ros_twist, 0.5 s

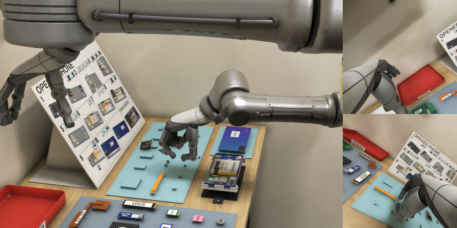R 485 -366 66, 11 2 -99, 99 -9 11, 4, tips 17 36 122, 19 65 123, 7 47 80, -11 44 71. L 673 -27 310, 0 0 -100, -100 0 0, 104, tips 9 10 133, 25 -112 135, 6 -113 135, -11 -113 131. Base. Camera 195 876 736, 22 -89 -39, -97 -23 -2

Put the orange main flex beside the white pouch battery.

right_twist: {linear: {x: 0.078, y: -0.017, z: -0.069}, angular: {x: 0.06, y: 0.11, z: 0.00}}
right_gripper: {position: 0.004}
right_thumb: {thumb_x: 0.001, thumb_y: 0.001, thumb_z: 0.000}
right_index: {index_x: -0.001, index_y: 0.000, index_z: 0.002}
right_middle: {middle_x: 0.000, middle_y: 0.000, middle_z: 0.000}
right_ring: {ring_x: 0.000, ring_y: 0.000, ring_z: 0.000}
left_twist: {linear: {x: -0.001, y: 0.001, z: 0.001}, angular: {x: 0.00, y: 0.00, z: 0.00}}
left_gripper: {position: 0.104}
left_thumb: {thumb_x: 0.000, thumb_y: 0.000, thumb_z: 0.000}
left_index: {index_x: 0.000, index_y: 0.000, index_z: 0.000}
left_middle: {middle_x: 0.000, middle_y: 0.000, middle_z: 0.000}
left_ring: {ring_x: 0.000, ring_y: 0.000, ring_z: 0.000}
cmd_vel: {linear: {x: 0.000, y: 0.000}, angular: {z: 0.000}}
